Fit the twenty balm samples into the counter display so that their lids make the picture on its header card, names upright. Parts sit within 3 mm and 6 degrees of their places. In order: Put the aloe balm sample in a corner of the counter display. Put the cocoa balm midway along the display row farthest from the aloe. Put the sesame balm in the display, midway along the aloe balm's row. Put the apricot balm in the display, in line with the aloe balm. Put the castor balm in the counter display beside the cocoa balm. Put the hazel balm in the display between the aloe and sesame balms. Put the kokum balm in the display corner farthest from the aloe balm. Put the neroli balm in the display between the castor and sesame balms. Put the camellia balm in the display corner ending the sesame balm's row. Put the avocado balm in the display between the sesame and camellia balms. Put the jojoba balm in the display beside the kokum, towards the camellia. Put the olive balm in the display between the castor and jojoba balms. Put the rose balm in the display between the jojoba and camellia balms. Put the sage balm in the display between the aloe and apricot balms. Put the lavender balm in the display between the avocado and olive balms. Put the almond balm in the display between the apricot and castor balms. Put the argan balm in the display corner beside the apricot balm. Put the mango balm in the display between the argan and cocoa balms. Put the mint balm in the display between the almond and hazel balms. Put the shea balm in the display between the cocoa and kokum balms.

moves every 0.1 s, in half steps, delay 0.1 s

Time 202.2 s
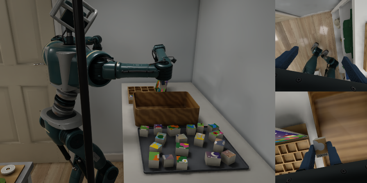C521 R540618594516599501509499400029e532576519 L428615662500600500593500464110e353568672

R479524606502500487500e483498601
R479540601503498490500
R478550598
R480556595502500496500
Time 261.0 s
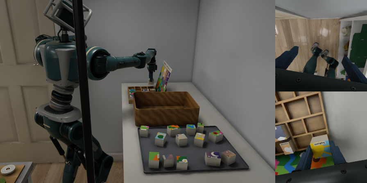C521 R526639670500600500492500600041e504583598 L397615681500600500598500481110e322568679

R500538500
R500528500
R499524502
R500526500
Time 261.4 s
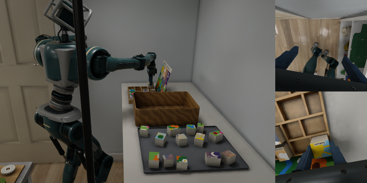C521 R526646670500600500493500600041e503586598 L397615681500600500598500481110e322568679

R500522500
R500512500
R500504500
hold
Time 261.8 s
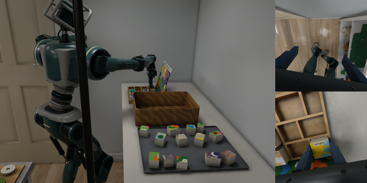C521 R526650670500600500493500600041e502588599 L397615681500600500598500481110e322568679

hold
R500500500500500500509
hold
hold
hold
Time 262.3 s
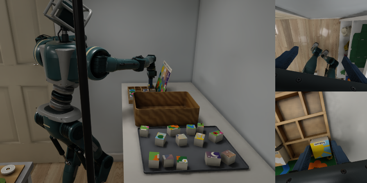C521 R526650670500600500493500600050e502588599 L397615681500600500598500481110e322568679

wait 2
R499474497
R500450491
R502444465500502500500
R500452437499502502504
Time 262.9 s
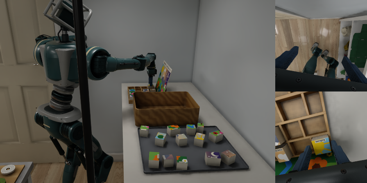C521 R526645669500600501492500600050e504586597 L397616681500600500598500481110e322568679

R502460414499502502500
R502466401
R504472393500502500500
R505474391499504502500
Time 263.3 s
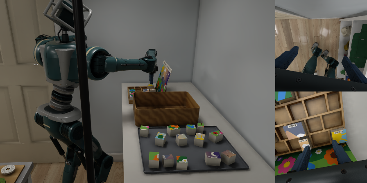C521 R527635650500600500494500600054e521584572 L397615681500600500598500481110e322568679

R508474390
R510474389
R512474390497502501500
R516474392
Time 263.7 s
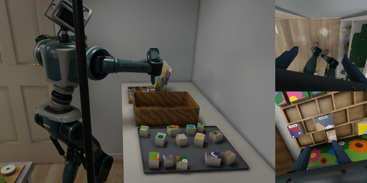C521 R528630630500600501496499600054e525583555 L397616681500600500598500481110e322568679

R518476391500502500500
R519482389500502500500
R521490390499504502500
R525496392
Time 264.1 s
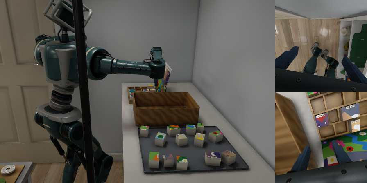C521 R532626607501600501497499600054e526580532 L397615681500600500598500481110e322568679

R529498392
R529500392498502499500
R533500393
R534500394499502502500
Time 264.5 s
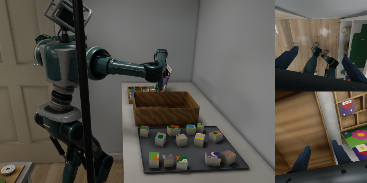C521 R539625581501600500499500600054e517576506 L397615681500600500598500481110e322568679

R536498395499502502500
R539498394498504499500
R540500397
R542500396e460492454
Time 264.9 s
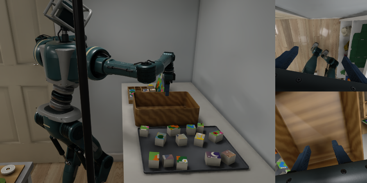C521 R546625559500600500501500600054e508572492 L397615681500600500598500481110e322568679

R546500398500502500500
R548500399
R550500400498502499500
R551500400498502499500
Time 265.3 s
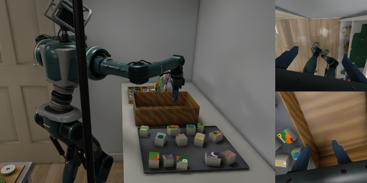C521 R555625540500600501502499600054e502571486 L397615681500600500598500481110e322568679

R551510405
R549526410500504500500
R544550426
R535572444498502499500
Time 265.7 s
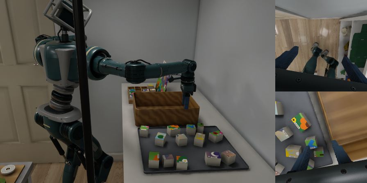C521 R566627520500600501504499600054e499570484 L397615681500600500598500481110e322568679

R523574462e513514509
R515558474
R510534485
hold
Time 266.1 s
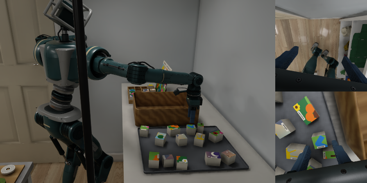C521 R571641511500600500505500600054e501572486 L397615681500600500598500481110e322568679

R500502500500502500500
hold
hold
R500510500
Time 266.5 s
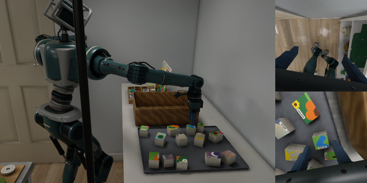C521 R572643510500600500506500600054e502572486 L397616681500600500598500481110e321568679

R499528502500502500500
R499540502
R500540500500502500495
R500530500
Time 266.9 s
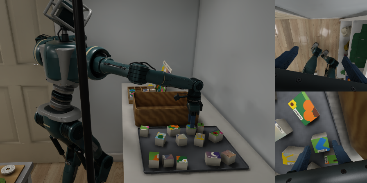C521 R572648510500600500507500600054e503572487 L397615681500600500598500481110e321568679

R500520500
R500510500
hold
hold
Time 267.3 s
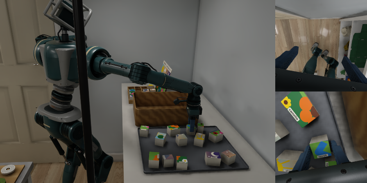C521 R572653510500600500507500600049e504572488 L397615681500600500598500481110e322568679

R500500500500500500490
hold
hold
hold
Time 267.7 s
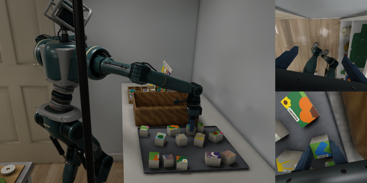C521 R572653510500600500507500600041e504572488 L397615681500600500598500481110e322568679

hold
hold
R500476500
R502446501
R497416505500512500500
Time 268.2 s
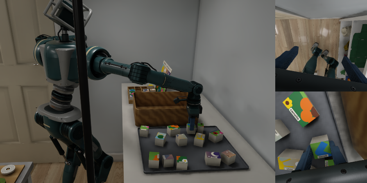C521 R572648510500600500507500600041e503572487 L397615681500600500598500481110e322568679

R493400514500526500500
R487394527500542500500e487494489
R480402541500552500500e496498496
R470422561500558500500e500500500
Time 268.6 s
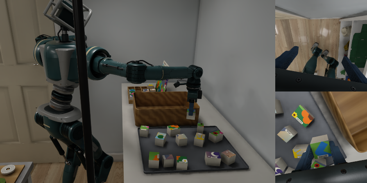C521 R570629514500600500529500596041e500570485 L397616681500600500598500481110e322568679

R459446578500560500500e502502501
R452474592500560500500
R449492600502560501500
R448502601502560501500
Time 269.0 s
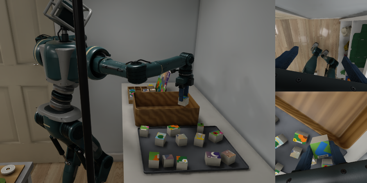C521 R561619531501600499566500575041e501570485 L397615681500600500598500481110e322568679

R448502601502560501500
R448500601502560501500
R448500601502560501500
R449502600500560500500
